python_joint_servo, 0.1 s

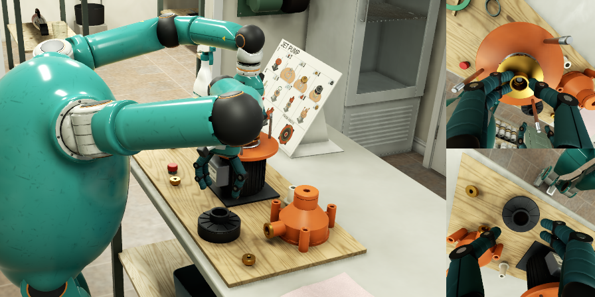R joints 106 83 -86 137 103 -79 -47, 315 -219 137, 0 0 -100, -52 85 0, 66, tips 0 -42 146, 12 41 147, -12 41 147. L joints 110 28 -71 78 -79 96 17, 463 -44 199, 0 0 -100, 55 -84 0, 22, tips 0 20 144, 12 -19 146, -12 -19 146. Torso joints 473. Base. Camera -228 -1359 813, 39 82 -42, 91 -42 4
right.servo_j([1.848, 1.457, -1.499, 2.400, 1.797, -1.370, -0.823])
right.gripper.move(0.066)
right.move_thumb(0.000, -0.042, 0.146)
right.move_index(0.012, 0.041, 0.147)
right.move_middle(-0.012, 0.041, 0.147)
left.servo_j([1.921, 0.493, -1.241, 1.365, -1.384, 1.676, 0.304])
left.gripper.move(0.022)
left.move_thumb(0.000, 0.020, 0.144)
left.move_index(0.012, -0.019, 0.146)
left.move_middle(-0.012, -0.019, 0.146)
torso.move(0.473)
base.move(0.000, 0.000, 0.000)

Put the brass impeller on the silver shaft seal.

right.gripper.move(0.065)
right.move_thumb(0.000, -0.041, 0.146)
left.servo_j([1.905, 0.484, -1.215, 1.365, -1.407, 1.696, -0.200])
left.gripper.move(0.007)
left.move_thumb(0.000, -0.009, 0.130)
left.move_index(0.012, 0.004, 0.136)
left.move_middle(-0.012, 0.004, 0.136)
